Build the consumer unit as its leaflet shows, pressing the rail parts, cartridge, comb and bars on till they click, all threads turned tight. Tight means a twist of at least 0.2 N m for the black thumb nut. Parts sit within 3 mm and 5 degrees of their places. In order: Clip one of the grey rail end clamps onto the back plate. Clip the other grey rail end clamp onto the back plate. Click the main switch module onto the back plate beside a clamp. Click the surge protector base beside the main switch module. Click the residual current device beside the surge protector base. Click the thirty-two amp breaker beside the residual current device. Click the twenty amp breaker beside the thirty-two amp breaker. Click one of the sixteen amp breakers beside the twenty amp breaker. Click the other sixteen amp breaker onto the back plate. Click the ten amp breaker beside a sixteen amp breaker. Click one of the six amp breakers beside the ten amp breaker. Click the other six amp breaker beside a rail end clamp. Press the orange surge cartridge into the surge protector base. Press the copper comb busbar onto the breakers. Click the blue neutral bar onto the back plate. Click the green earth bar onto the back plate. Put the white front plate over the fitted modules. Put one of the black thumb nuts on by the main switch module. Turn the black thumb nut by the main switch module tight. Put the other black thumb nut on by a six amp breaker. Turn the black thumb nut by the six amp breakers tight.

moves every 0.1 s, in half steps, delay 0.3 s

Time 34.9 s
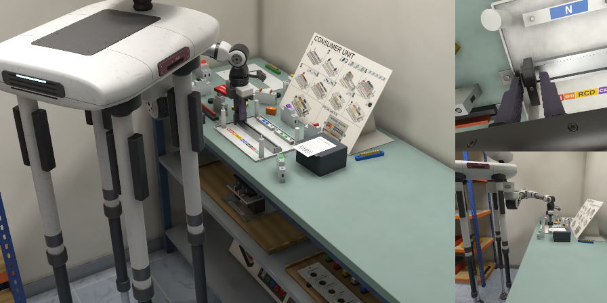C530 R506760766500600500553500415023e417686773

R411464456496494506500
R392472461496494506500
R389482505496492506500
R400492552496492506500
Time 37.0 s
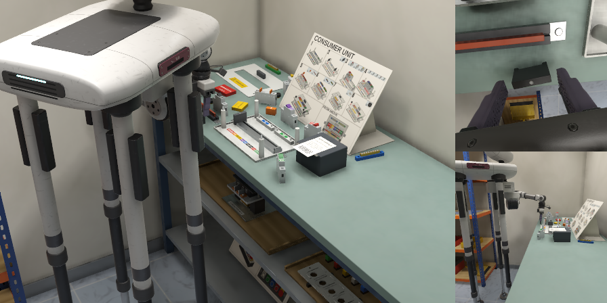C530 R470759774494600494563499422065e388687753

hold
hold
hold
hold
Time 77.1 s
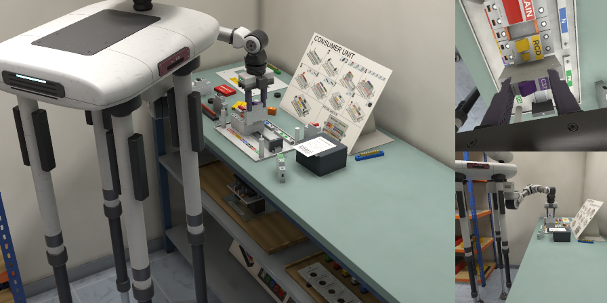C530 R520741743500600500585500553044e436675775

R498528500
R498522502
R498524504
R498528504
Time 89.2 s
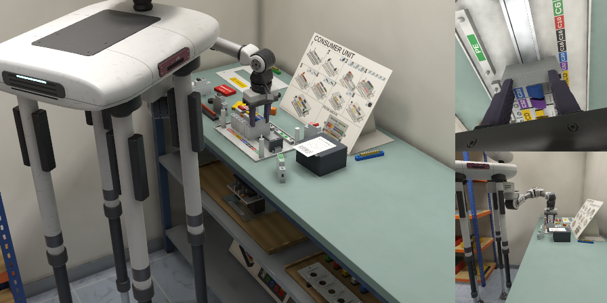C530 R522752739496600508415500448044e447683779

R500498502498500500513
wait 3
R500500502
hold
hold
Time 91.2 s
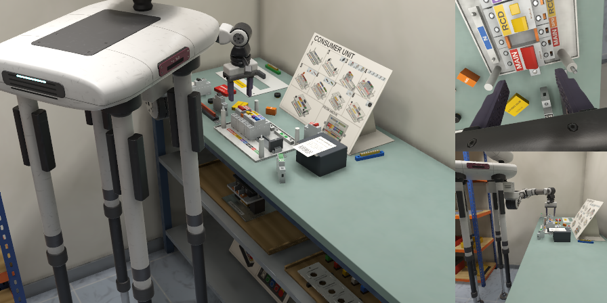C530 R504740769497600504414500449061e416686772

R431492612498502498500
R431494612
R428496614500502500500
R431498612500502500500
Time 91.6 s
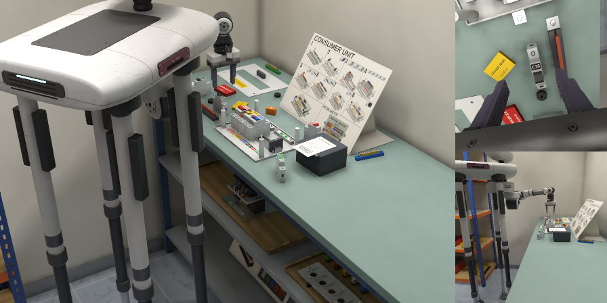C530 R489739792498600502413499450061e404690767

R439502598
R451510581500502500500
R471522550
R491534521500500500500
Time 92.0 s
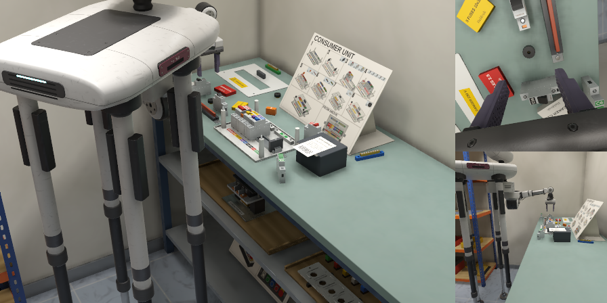C530 R474738816500600500413500451061e401692765

R502530506
R502518502
hold
R502502498
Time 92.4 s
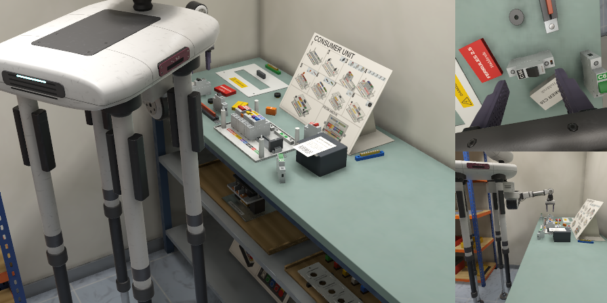C530 R467742827500600499412500452061e402695766

hold
hold
R500520500500496500500
R500540500500494500500
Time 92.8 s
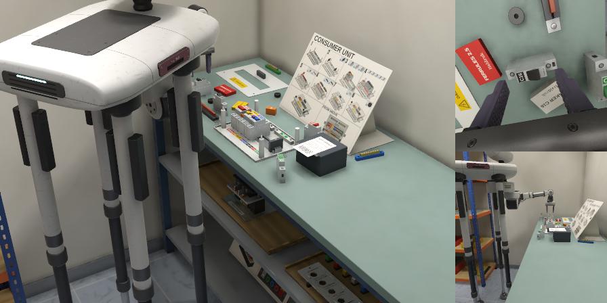C530 R467745827500600499413500452061e402696766

R500546502
R500540502500498500474
R500526500
R500514500
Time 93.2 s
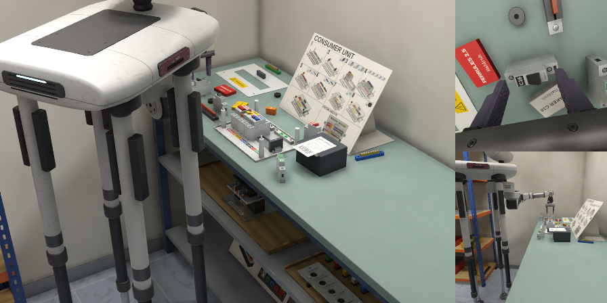C530 R467749827500600499414500450061e402698766

hold
hold
hold
hold
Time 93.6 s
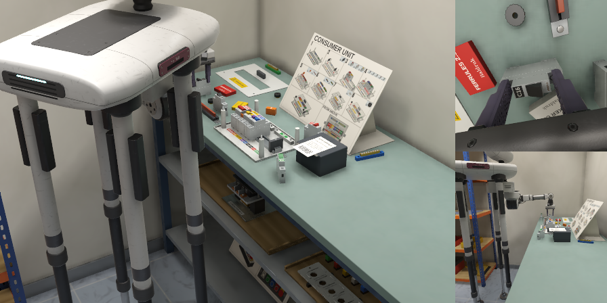C530 R467755827500600499414500449045e401701766

R500478500
R502456496
R514440477
R529438454
R545440429e496476494
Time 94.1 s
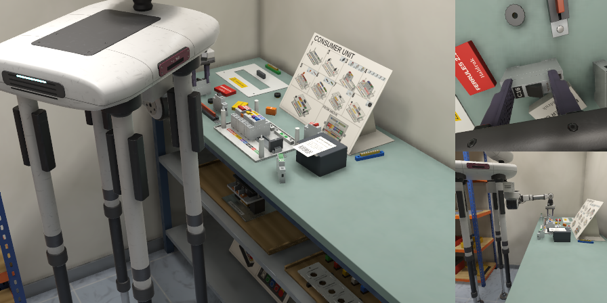C530 R467754828500600499414500449044e401700766

R556444409
R561448400
R563452398
R565456396
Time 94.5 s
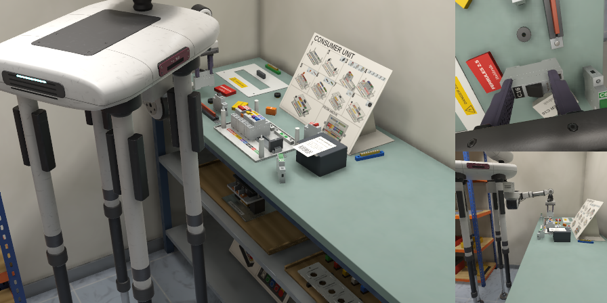C530 R472741819500600500414500449044e401694765

R565460396
R565466394498498500500
R567470392
R569476392
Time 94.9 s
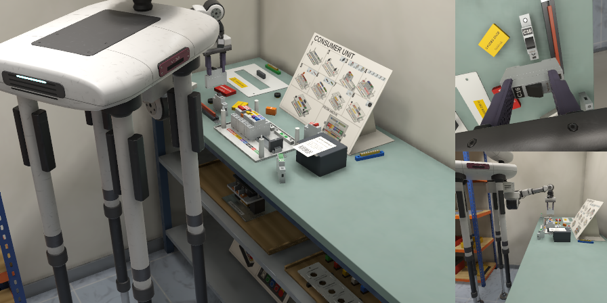C530 R485730797500600500414500449044e403687765

R569482392
R571490390
R571494390
R571500390
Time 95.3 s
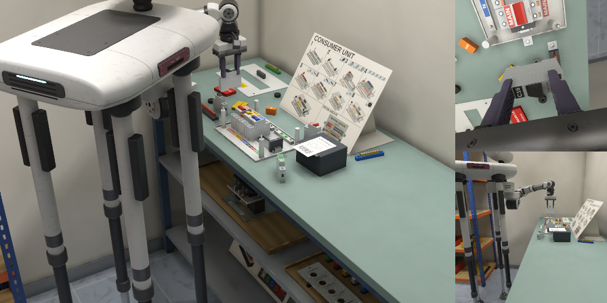C530 R499724775499600500415500448044e411680768

R569504392e595484522
R562510404e596504526
R551516421e585504518
R529528454e549506509
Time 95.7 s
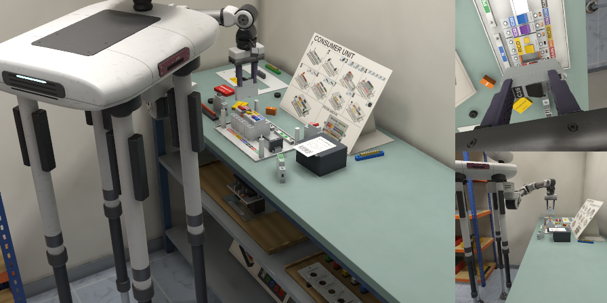C530 R514723752500600500415500448044e427673772

R511536483
R502530500
R500518500500498500500
R500508500
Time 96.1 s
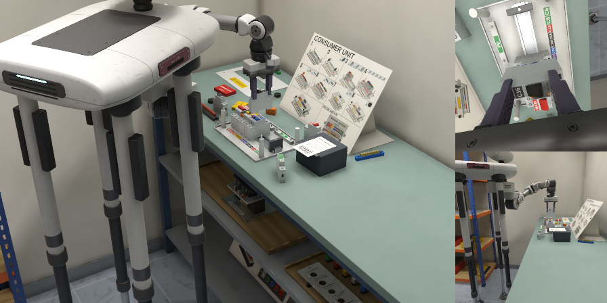C530 R524726736500600500415500448044e444673776

hold
hold
hold
R502512500
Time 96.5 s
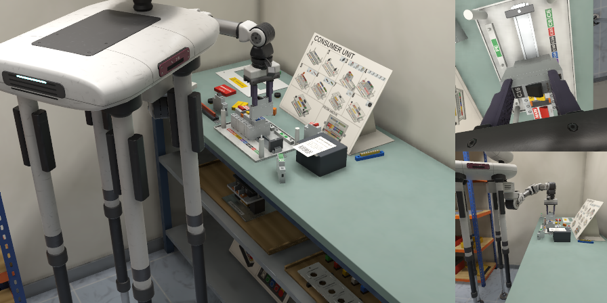C530 R524731736500600500415500447044e444675776

R502528498
R502538498
R500540500
R498546502
R498552502
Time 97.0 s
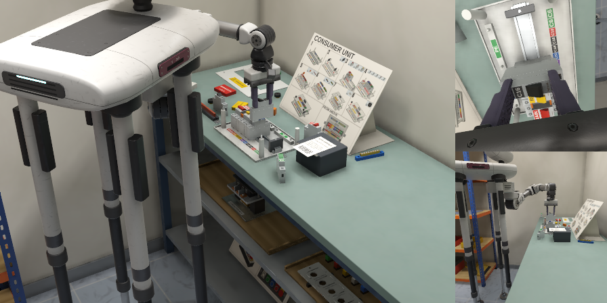C530 R525734736500600500415500447044e445676777

R500554504
R500550502
R498540502
R498530502
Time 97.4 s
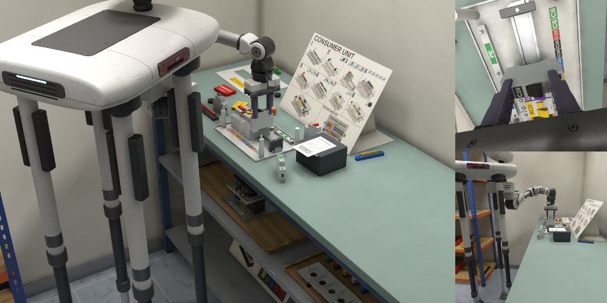C530 R525744736500600500415500447044e446680778

R500522502500500500500
R500522502
R500526502
hold
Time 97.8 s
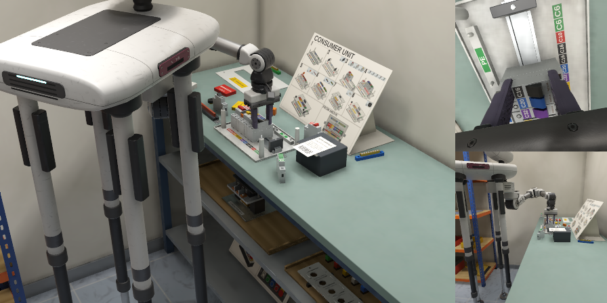C530 R525752736500600500415500448044e446683779

R500512502
R500498502
R500494502
hold
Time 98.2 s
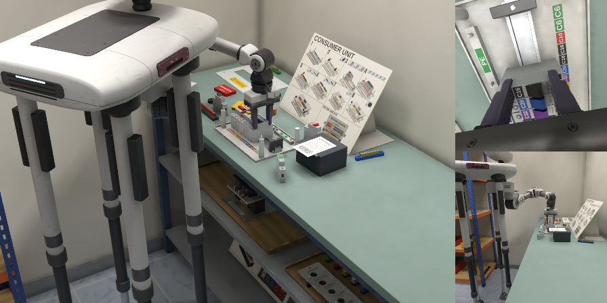C530 R525752736500600500415500448044e447683779

hold
R500496502500500500513
R500498502
hold
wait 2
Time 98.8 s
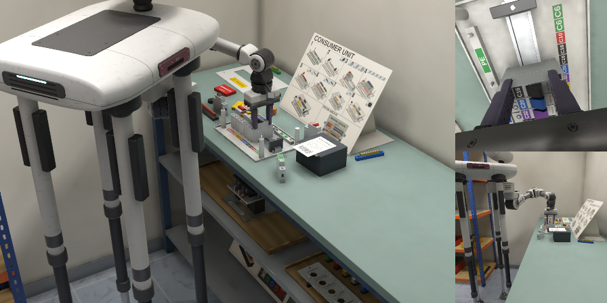C530 R525752736500600500415500448044e446683779

hold
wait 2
R500478500500500500504
R498458504500504500500
R484454523500516500500
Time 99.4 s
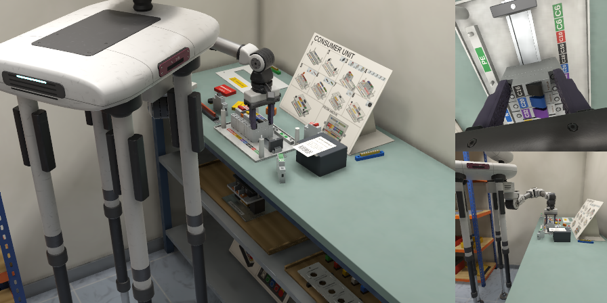C530 R525752736500600500415500448057e446683779

R469460544500532500500
R456472565500548500500
R447482577500560500500
R445488581500568500500
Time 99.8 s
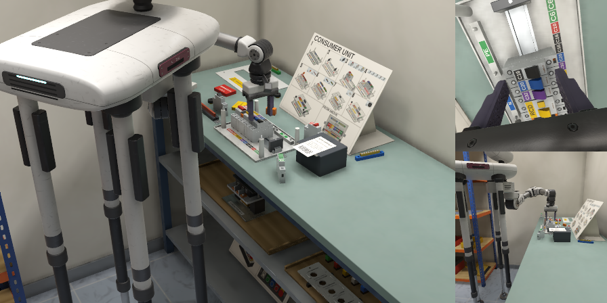C530 R522744739500600500411500455061e443681778

R445490581500570502500
R447492579502570502500
R449492577502572500500
R449494577502572500500
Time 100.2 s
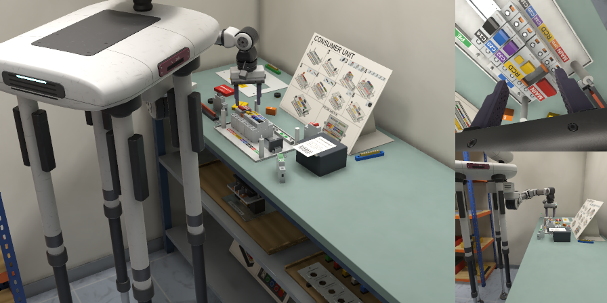C530 R511740755501600499400501497061e426687776

R447494579500570500500e448496472
R445494581500570500500e450488471
R445496581502568500500
R449502575502558500500
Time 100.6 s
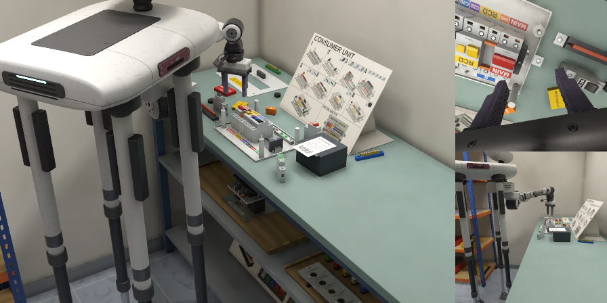C530 R500739772501600500412501547061e413695772

R456508565502546500500
R473522540502530500500
R489532517502514502500
R500530504
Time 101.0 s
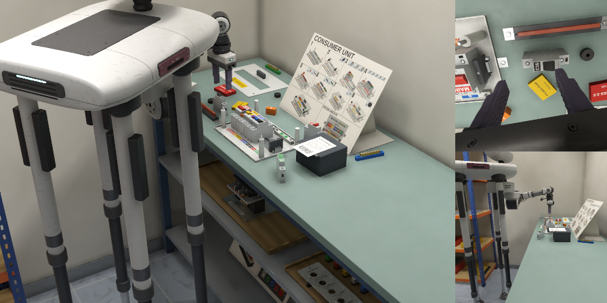C530 R489739788501600499441501581061e404696767

R502518500
R500508498
hold
hold
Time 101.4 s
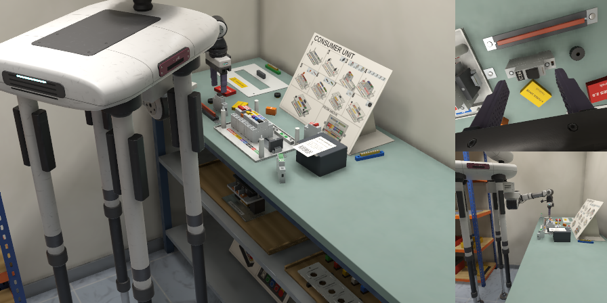C530 R487744792500600500449500586061e402700767

hold
R500518500500498500500
R500538498500496500500
R500546498
R500540500500498500474
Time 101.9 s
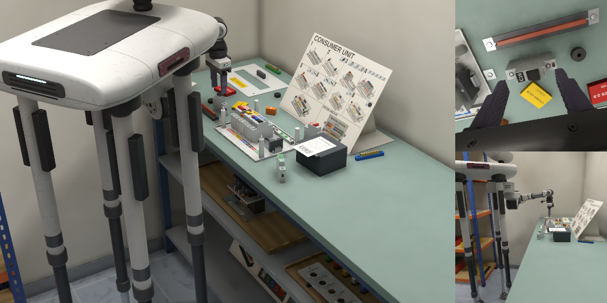C530 R487745792500600500449500586061e402700766

R498526500
R500512500
R500504500
hold
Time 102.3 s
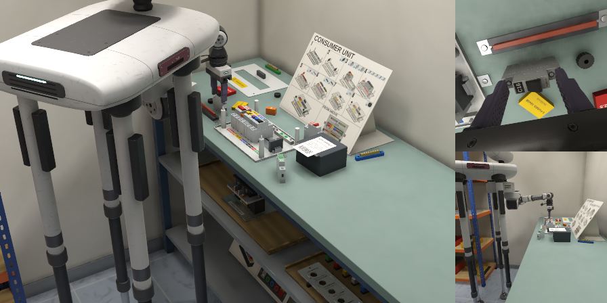C530 R487753792500600500447500585061e401704766

hold
hold
hold
R500480500
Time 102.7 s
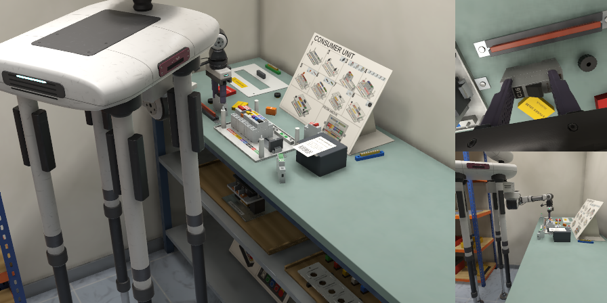C530 R486755792500600500447500585044e401705766

R502456498
R507434490500490498500
R514424477500476500500
R527420456500460500500
R540424437498450500500e522410499
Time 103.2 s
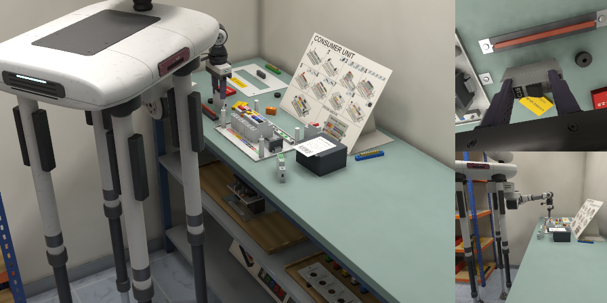C530 R487749791500600500447500585044e401703766

R545434427498444500500e528402496
R549440421500440500500
R551448419500438500500e542446507
R551456419498438500500e548450507
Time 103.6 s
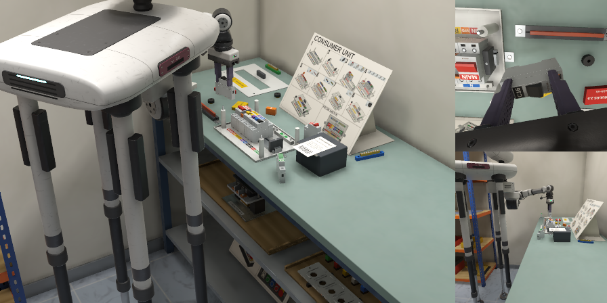C530 R493732781500600500423500564044e404690767

R553464419498436498500e552450505
R558470418498436498500e561470516
R560478414498438500500e575486525
R562488414498438500500e584494528
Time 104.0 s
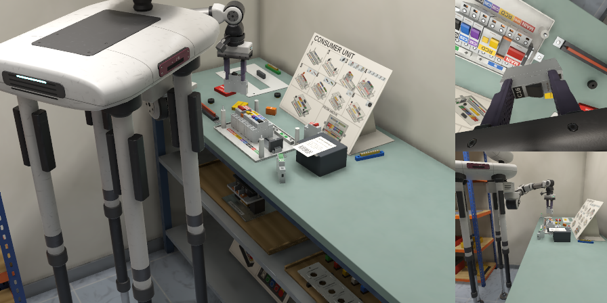C530 R503722764500600500403500524044e413675767

R564498412500440500500e592496526
R562510414500444500500e602510527
R553528429500452500500e589520524
R539544448498460498500e563514512
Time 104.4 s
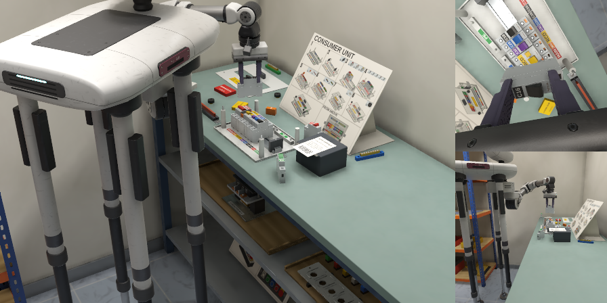C530 R516718746500600500402500479044e429670771

R520548473498476498500
R505542490
R500530500500498500500
R500518502
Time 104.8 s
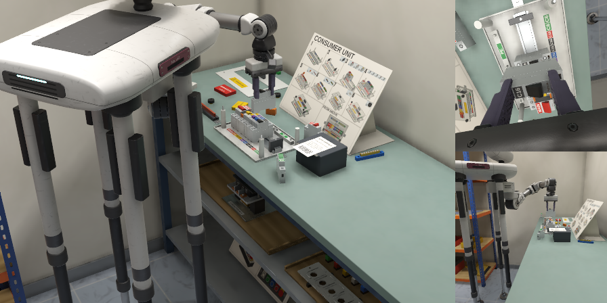C530 R527725732500600500414500449044e447672776

R500508500
R500502500
hold
hold
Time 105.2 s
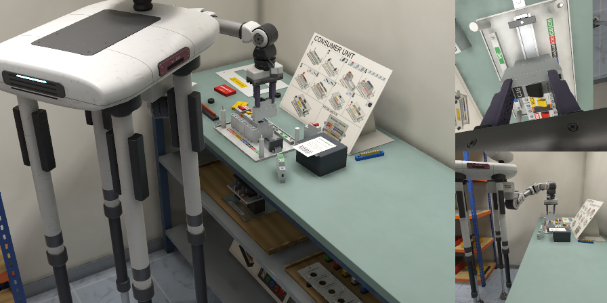C530 R527731732500600500415500448044e448674776

R502514500
R502528498
R502536498
R500538500
R498546502
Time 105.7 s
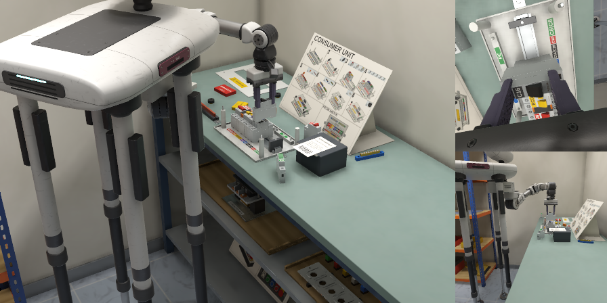C530 R527732732500600500415500448044e449674777

R500554502
R500556502
R498552502
R498540502
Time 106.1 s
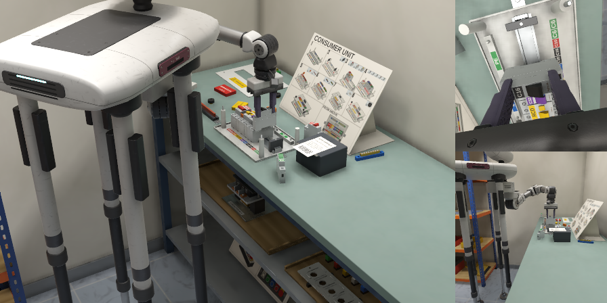C530 R527741732500600500415500448044e450678778

R500530502
R500522502
R500522502
R500526504
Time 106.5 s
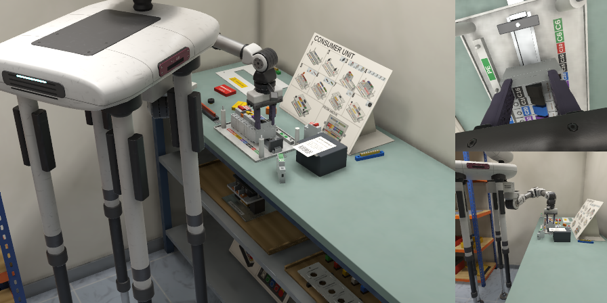C530 R527751732500600499415500448044e451682779

hold
R500512504
R500498504
R500494502
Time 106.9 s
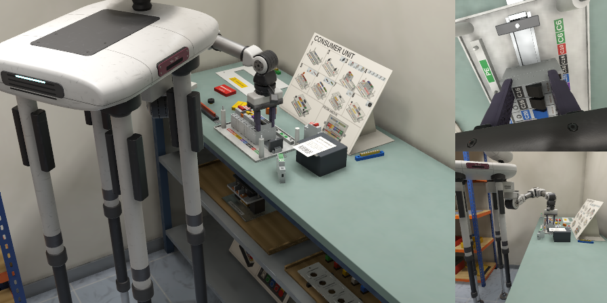C530 R527752732500600500415500448044e451683779

hold
hold
R500496504500500500513
R500498504
hold
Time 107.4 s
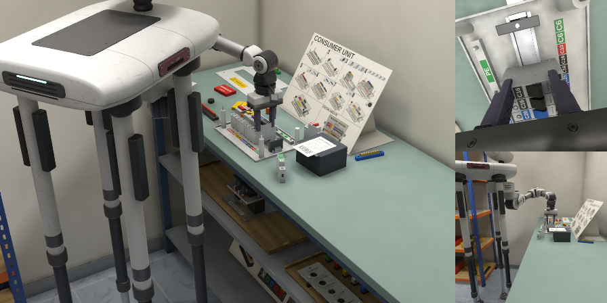C530 R527752732500600500415500448044e451683779

hold
R500500500
hold
hold
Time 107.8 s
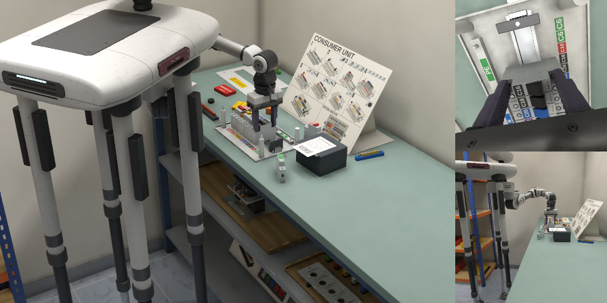C530 R527752732500600500415500448057e451683779

hold
R500480500
R502460500500496500504
R516452499500482500500
R532458500500464500500
R550470501500446500500e541478493
